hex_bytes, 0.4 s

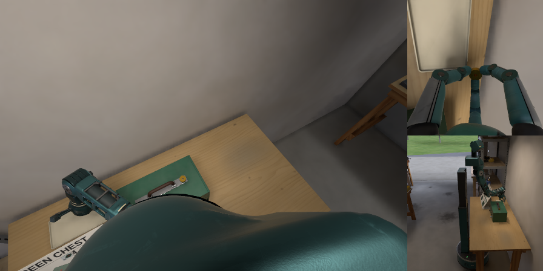R -469 781 202, -40 85 34, -6 -39 92, 19, tips 0 -17 152, 17 10 151, -15 8 152. Base. Head -26 57. Camera 876, 0 84 54, 100 0 0

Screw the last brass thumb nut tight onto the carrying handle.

81187674A77BA192B2F91800800800800800800800800800800800800800800
